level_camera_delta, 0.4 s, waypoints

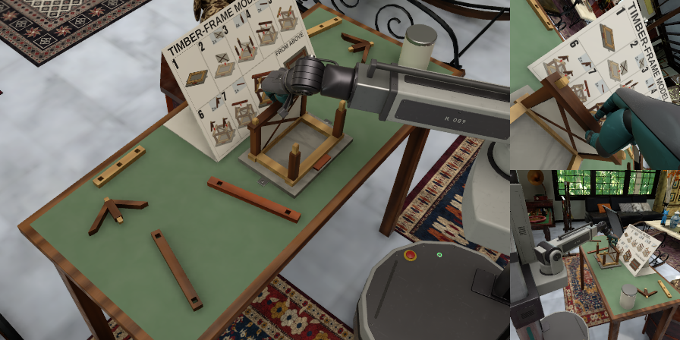R 70 1043 1070, 21 95 25, -75 -1 66, 0, tips 14 34 121, 15 65 123, 7 33 71, -8 29 64, -17 31 57. Base. Camera 1188, 0 78 63, 100 0 0

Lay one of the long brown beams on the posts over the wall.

R499502499499500500499t508542473i510453475m500500500r500500499l501500501 B500500500
